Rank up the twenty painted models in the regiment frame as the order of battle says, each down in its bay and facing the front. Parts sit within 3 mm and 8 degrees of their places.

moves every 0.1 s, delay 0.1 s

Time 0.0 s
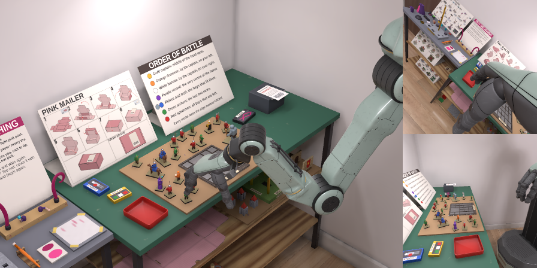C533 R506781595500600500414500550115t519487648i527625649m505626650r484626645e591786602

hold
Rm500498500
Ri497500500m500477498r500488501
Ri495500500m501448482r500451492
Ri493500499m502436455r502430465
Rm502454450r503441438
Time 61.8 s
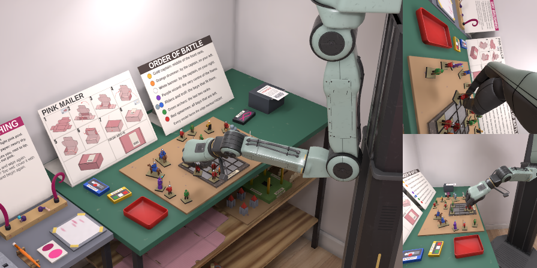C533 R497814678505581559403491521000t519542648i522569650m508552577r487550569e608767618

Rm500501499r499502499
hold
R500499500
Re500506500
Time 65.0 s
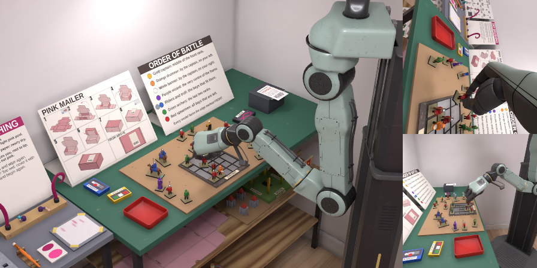C533 R504810686489581558401491493001t519542648i522569650m508554576r486552567e604798614

R513500516500484500500
R513500516500484500500
R513500516500484500500
R514501517500483500500
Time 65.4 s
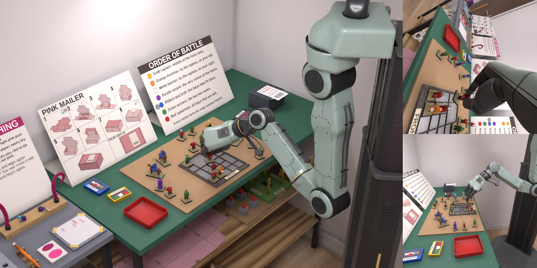C533 R509810692474580554405491469001t519542648i522569650m508554576r486552567e599798612

R515501520500481499500
R517502523500479499500
R516508521499480499500
R513515518499483499500
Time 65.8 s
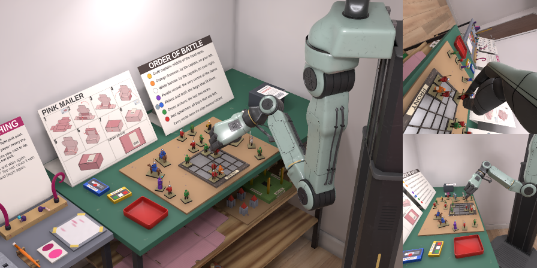C533 R516810701459580545419490443001t519542648i522569650m508554576r486552567e591799621

R508523511500489499500
R503530504
R500527500500499499500
R500517499
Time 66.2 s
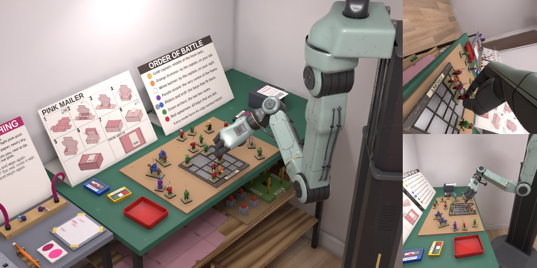C533 R518821705454580538427490432001t519542648i522569650m508554576r486552567e588799628

R500508500
hold
hold
R500500499
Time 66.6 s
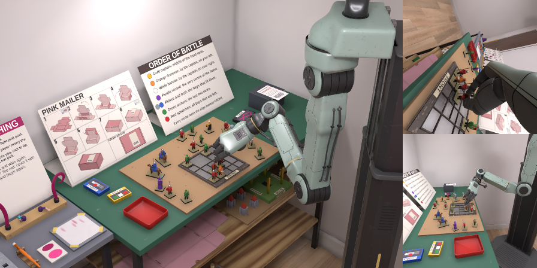C533 R518824705454580538427491432001t519542648i522569650m508554576r486552567e589799627

hold
R500501500
Re500496499
Re501491498
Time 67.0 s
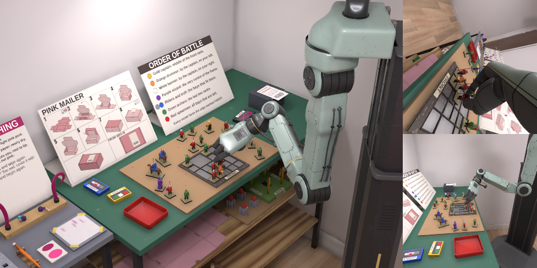C533 R518825705454580538427491432001t519542648i522569650m508554576r486552567e589799627

Re501487498
Re501485497
Re501483497
R501501500e501481497
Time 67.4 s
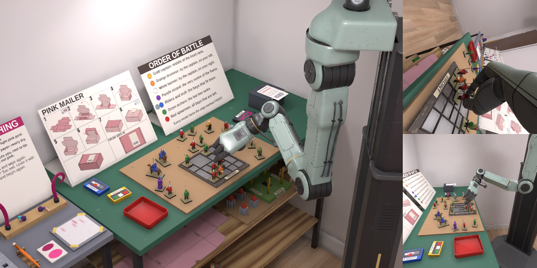C533 R518824705454580538427491432001t519542648i522569650m508554576r486552567e589794626

Re501480497
Re501480498
Re500480499
Re500480499
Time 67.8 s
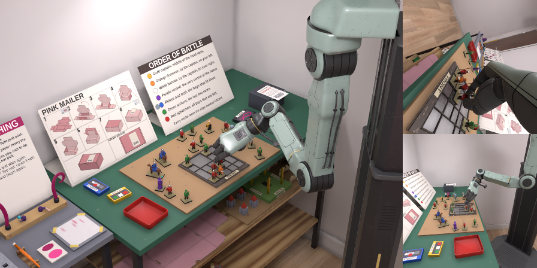C533 R518825705454580538427491432001t519542648i522569650m508554576r486552567e589786625

Re500480499
Re500480500
R500499500e500481500
Re500484501
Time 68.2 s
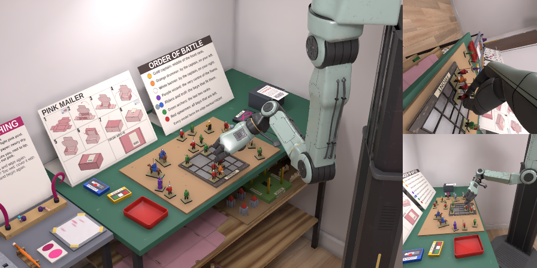C533 R518825705454580538427491432001t519542648i522569650m508554576r486552567e589777625

Re500487501
Re500490501
hold
R500498500e500496500
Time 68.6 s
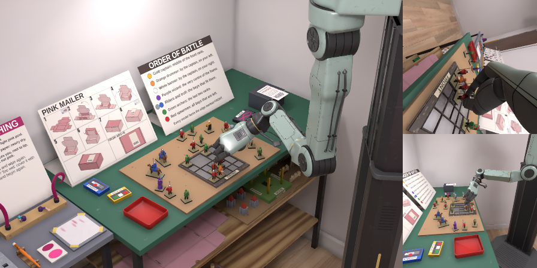C533 R518825705454580538427491432001t519542648i522569650m508554576r486552567e589771625

hold
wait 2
R500500500
hold
R500501499t502510497i501492498
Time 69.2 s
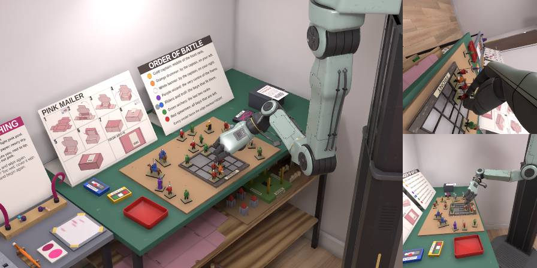C533 R518825705454580538427491432001t519542648i522569650m508554576r486552567e589770625

R500503499499500500500
R500505499
R500506500
R500505500
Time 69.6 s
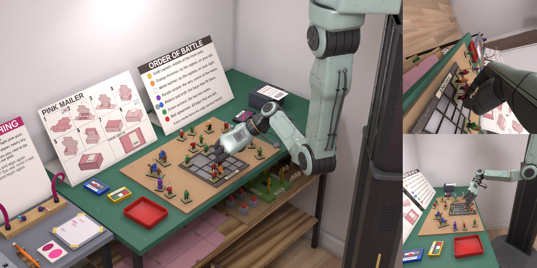C533 R518826704454581538427490432000t520542648i521570650m508554576r486552567e589770626

hold
R500501499
hold
hold
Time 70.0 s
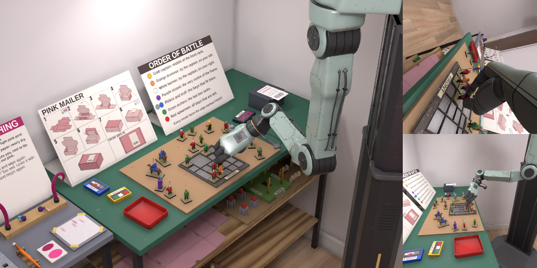C533 R519827704454580538427490432000t519542648i521570650m508554576r486552567e589770626

R500501500500499500500t501505498i501494498
Rt500501500i500499500
Rt500499500i500501500
hold
Ri500501500
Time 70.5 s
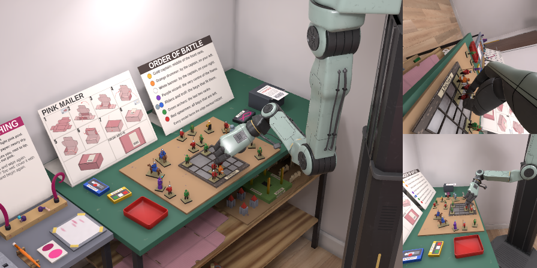C533 R519827704454580537428490431003t519540648i521571650m508554576r486552567e589770626

Rt501499500i500501500
R500498500i500502500
R500492500t500496500i499504500
R499485501499501500500t500497500
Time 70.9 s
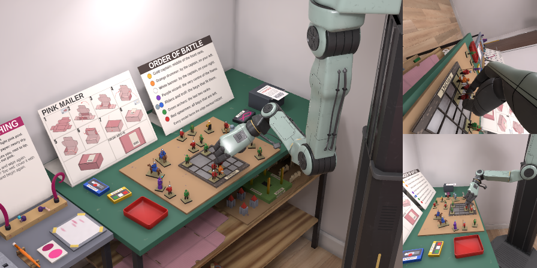C533 R519826704454580537428490431005t520539648i521572650m508554576r486552567e589770626

R496480507499504499500m500500502r500499502
R491479517498509498500i500502500m500499506r500498506
R484486532495516496500m500497507
R477495544492522495500m500499508r501499506
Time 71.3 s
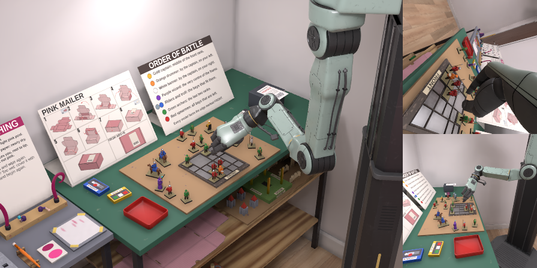C533 R516818710460583539421490440009t520537648i521576650m508553580r486550571e589770627

R474499552491526495500r501499506
R473499555491528495500m499501505r500499506
R473498555491529497500r500499504
R473498555490529498500m500500503
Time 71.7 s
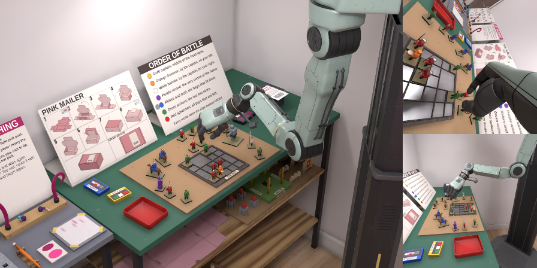C533 R506818733482591538403491476009t520537648i521577650m508552587r486549578e581768643

R474499556490528499500
R475499556490528500500
R478501549492525501500
R483503539494520501500
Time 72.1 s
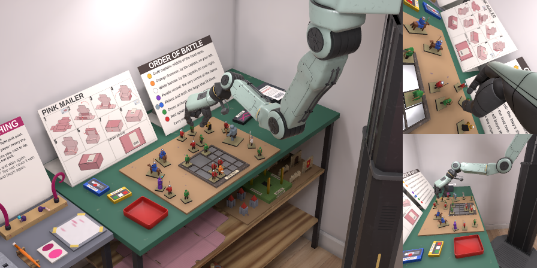C533 R496818757497596526402492520009t520537648i521577650m508552589r487549579e569760662

R490507523497512501500
R496508510499505501500
R500507502
hold
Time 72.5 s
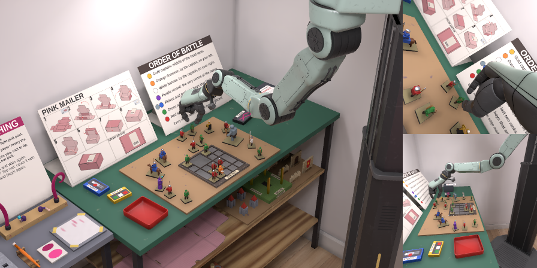C533 R492821766500598521407492535009t520537648i521577650m508552589r487549579e563753673

hold
hold
R499505500
R499510500500501499500
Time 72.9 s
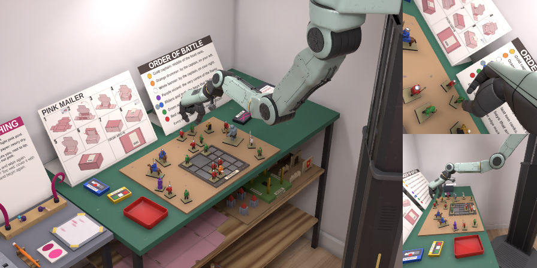C533 R492822766500598522407492535009t520537648i521577650m508552589r487549579e563753673

R500512500
R500512500
R500510500
R500507500
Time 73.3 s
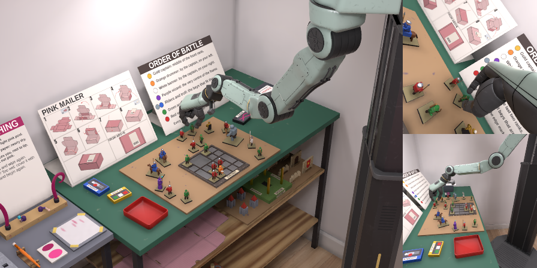C533 R492827766501598522407493536009t520537648i521577650m508552589r487549579e562752674

hold
hold
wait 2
Rt500502501i500495500
Rt500503501i501494500
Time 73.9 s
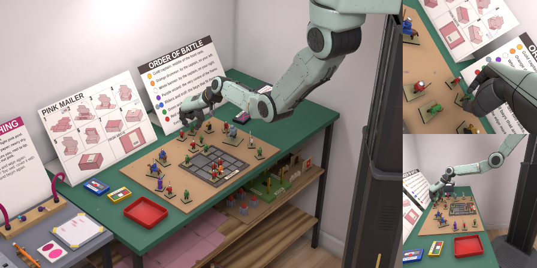C533 R492828766501598522407493536009t520537648i521577650m508552589r487549579e562752674

Rt500504500i501493500
Rt500506500i501493500
Rt500506500i501494500
Rt500502499i500497499
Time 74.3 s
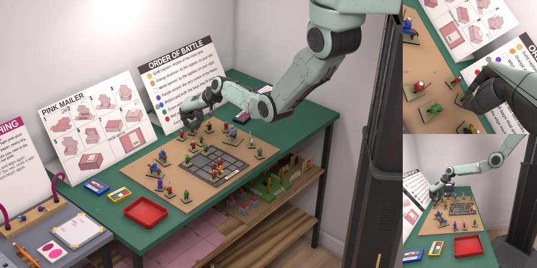C533 R492828766501598522407493536002t520540649i522570651m508552589r487549579e562752674

Rt501506497i501493497m500500498r500500499
Rt501510496i502490496m500500496r500500496
R501496499500499500500t501511497i502490496
R501488498500498500500m500500496r500500496
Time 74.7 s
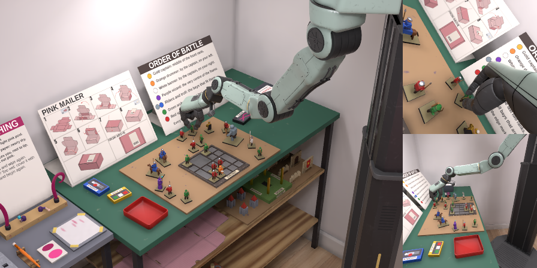C533 R492828766501598522407493536001t520541648i522569650m508552587r487549578e562752674

R504477493500494500500i501490497m500500496r500500497
R510466486500486500500m500500496r500500497
R515466479500478500500m500500496r500501497
R519476473499473500500
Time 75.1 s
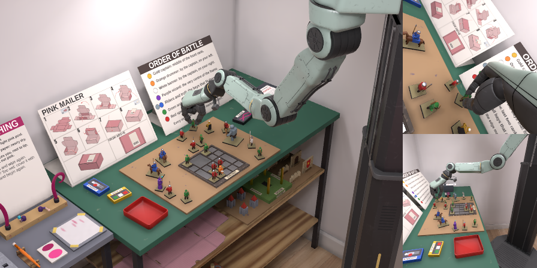C533 R494819762498598522404493525000t520541649i522569650m508552582r487549573e565754671

R521488471499470500500m500500496r500501497
R521496470499468500500
R521503470499468500500m500501497r500501497
R521509470499468500500
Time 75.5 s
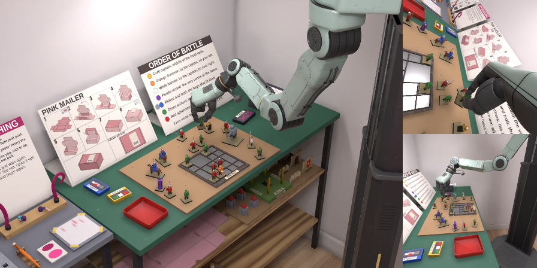C533 R502812750489597520402493482000t520541649i522569650m508552578r487550570e571757670

R520517472499470499500
R516525476498475499500
R511525484498482500500
R506519492499490500500
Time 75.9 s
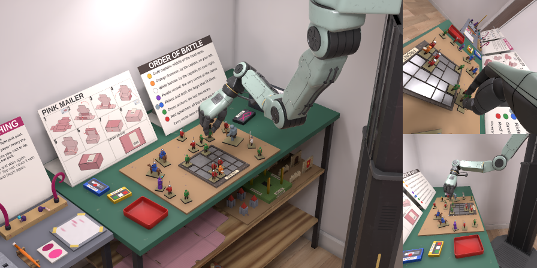C533 R510819737482597513419493442001t520541649i522569650m508553576r487551568e572756672

R503511497
R501504498
hold
hold
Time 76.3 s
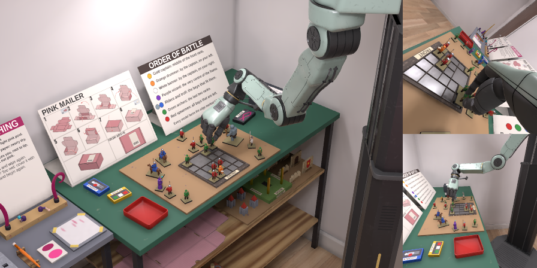C533 R511825735480597511424492435001t520541649i522569650m508553576r487551568e572755673

hold
R500503500
R501505500
R501506500
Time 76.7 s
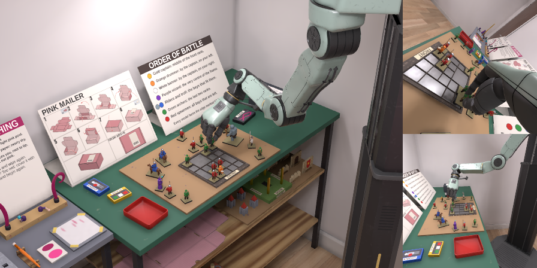C533 R511825735481597511424492435001t520541649i522569650m508553576r487551568e572755673

R500505500
hold
R500501500
hold
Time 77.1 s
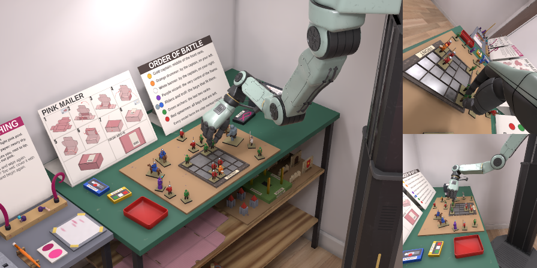C533 R512827735481598511424492435001t519541649i522568650m508553576r487551568e571755674

hold
R500500500500499500500t502508498i501492498m500501500r500501500
Rt500503499i500497499m500501500
Rt500499500i500501500m500499500r500499500
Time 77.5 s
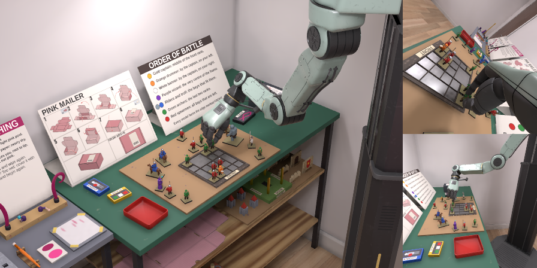C533 R512827735481597511425492435001t519541649i522569651m508554576r487551568e571754674

Rm500499500r500499500
Rt500499500i500501500
Rt500499500
Rt500497500i500502500
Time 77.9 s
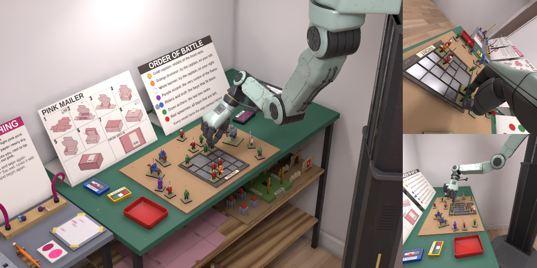C533 R512827735480597511425492435003t519539649i522570651m508553576r487551568e571754674

Rt501500500i500500499
R500495500t500498500i499504500
R500487500t500497500i499506500m500501504r500499504
R502478504500502500500t500498500i499505500m500499505r500499506
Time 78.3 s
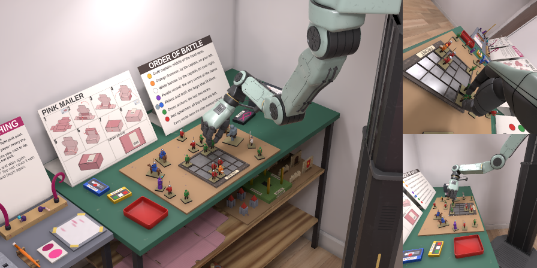C533 R512826735480597511425492435005t520538649i522571650m508553576r487551568e571755674

R505472512500506500500m500497506r500498509
R510477525500512500500m499499507r500499507
R515488539500519500500m499500506r500499505
R519496548500524500500m500502504
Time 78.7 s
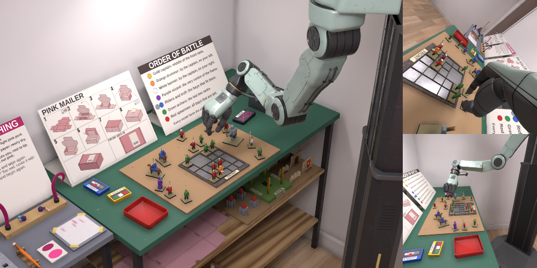C533 R514816741482597513419492442009t519536649i521577650m508551583r487548577e573755674

R521499552500526500500m500500503
R519502548500524500500m500500503r500500501
R516504540500521500500m500500502
R511507528501515499500
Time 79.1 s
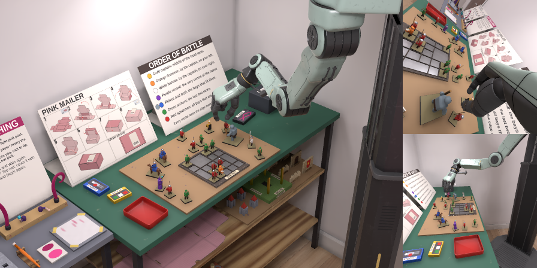C533 R523816762487598517403492475009t519536649i521577650m508552588r487548579e577751682

R506510514502507499500
R502508505501502500500
hold
R500501500
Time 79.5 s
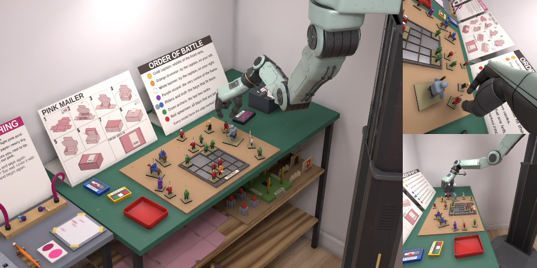C533 R526819770490598519401492489009t519536649i521577650m508552589r487548580e578748685

R500501499
hold
R499504499
R499510500
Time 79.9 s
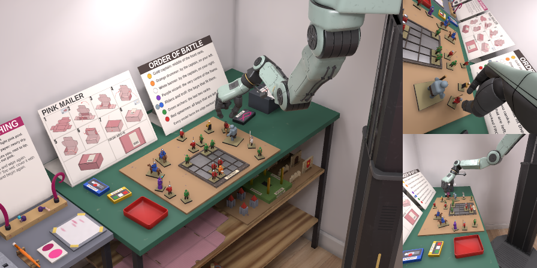C533 R526819770490598519401492489009t519536649i521577650m508552589r487548580e578748685

R500514500
R500517500
R500515500
R500511500
